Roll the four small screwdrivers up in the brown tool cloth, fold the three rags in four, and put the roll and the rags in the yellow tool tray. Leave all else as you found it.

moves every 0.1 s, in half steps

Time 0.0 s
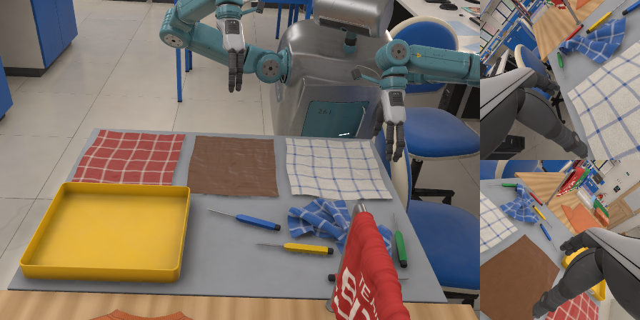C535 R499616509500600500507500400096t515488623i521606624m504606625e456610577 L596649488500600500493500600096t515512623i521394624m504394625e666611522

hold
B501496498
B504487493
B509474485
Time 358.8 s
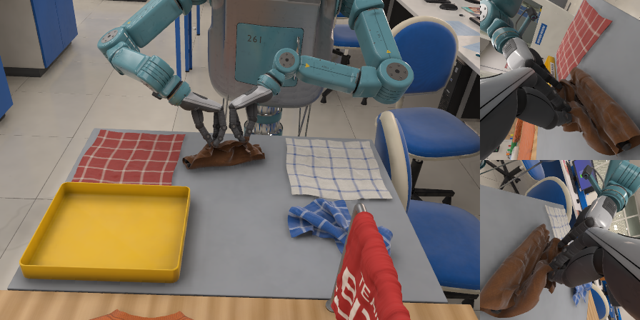C535 R487654493526589463593486533000t515538625i523550626m504547626e415620559 L505654500499589455596514526000t514464625i521453624m505452626e601619518

R491510536483496495500 L491510536482500493500
R490516534485498495500 L491516536485500495500
R492520534485498495500 L490520534485500495500
R494522530487496494500 L492522530487500494500
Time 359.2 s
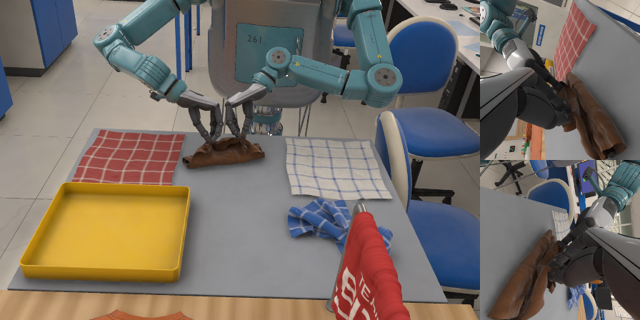C535 R485656500530583453592487537000t515538625i523550626m504547626e409622569 L503657507503583444596513524000t514464625i521453624m505452626e596624520

R493524526489496496500 L494522523489500496500
R494522520491498498500 L496522519491500498500
R497520515493498497500e492498520 L497522515493500497500
R498516511 L498516511
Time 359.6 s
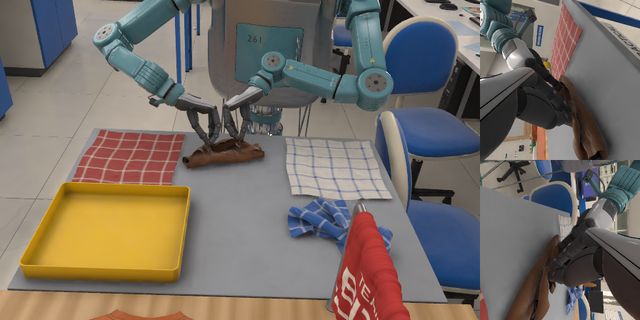C535 R484661505533579448591488540000t515538625i523550626m504547626e407622575 L502661511505579438596513523000t514464625i521453624m505452626e593628522

R497514507498500498500 L498512509498500498500
R499508504 L499508504
hold
R500500500
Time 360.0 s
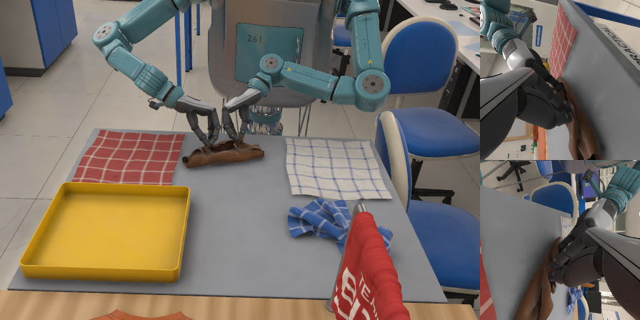C535 R484663506534578447591487540000t515538625i523550626m504547626e407622577 L502663512505578438596512523000t514464625i521453624m505452626e592629523

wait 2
R500502502 L500502500
R498504502 L500504502
R499506504 L499506504
R499506504 L499506504
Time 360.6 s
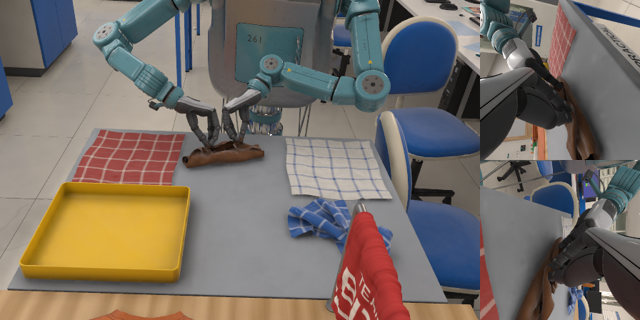C535 R484663506534578447591487540000t515538625i523550626m504547626e407623577 L502664512505578438596512523000t514464625i521453624m505452626e592630524

R499506506 L499506504
R499506506 L499506506
R499506504 L497506507
R498504502 L499506504
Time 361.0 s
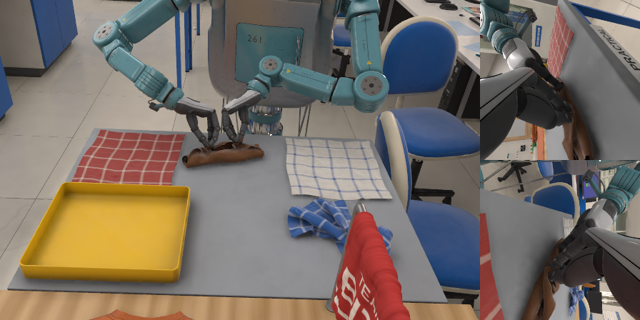C535 R484665507534578447591487540000t515538625i523550626m504547626e406623578 L502665513505578438596512523000t514464625i521453624m505452626e591630524

R498504502
L500502502
hold
hold
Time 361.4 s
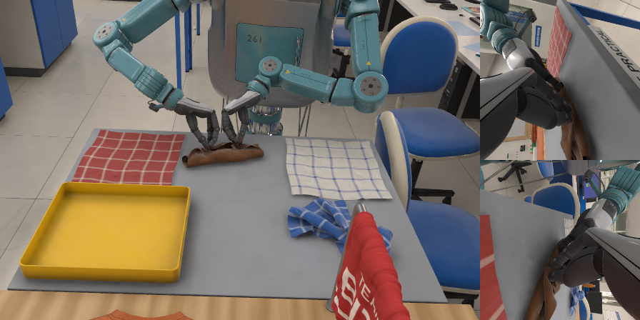C535 R484665508534578447591487540000t515538625i523550626m504547626e406623579 L502665514505578438596512523000t514464625i521453624m505452626e591631525

hold
R496502499t501516494i497491496m500497497 L504500501t502491498i500501500m500501499
R492502500t500502498i498504500m500510500 L509500502t502501499i500487503m499490500
R487502498t500486499i500520501m500521500 L511502504t502513500i500477502m499477502
R487502498t501480500i499521501m501524502 L511502504t501518500i500475500m500477500
